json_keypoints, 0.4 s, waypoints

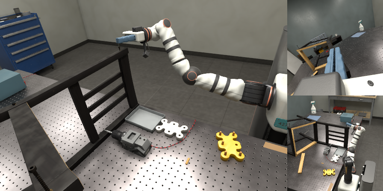R 244 -706 370, 92 -37 9, -36 -92 -15, 3. Camera 876 -182 627, -68 -47 -56, -51 86 -10
{"arm": {"points": [133.4, -661.2, 358.9, 248.3, -695.2, 371.7, 240.2, -716.2, 368.3]}}

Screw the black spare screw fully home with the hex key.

{"arm": {"points": [135.3, -656.6, 364.3, 249.0, -695.9, 370.2, 241.1, -714.0, 367.2]}}
